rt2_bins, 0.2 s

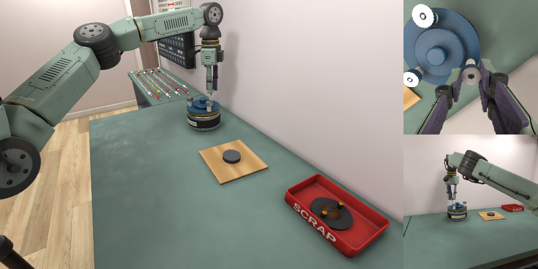R 867 52 144, 0 0 -100, 87 50 0, 23. Base. Camera 319 -465 403, 58 61 -54, 71 -70 -4

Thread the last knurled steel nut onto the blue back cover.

0 128 127 127 128 128 128 218 128 128 128
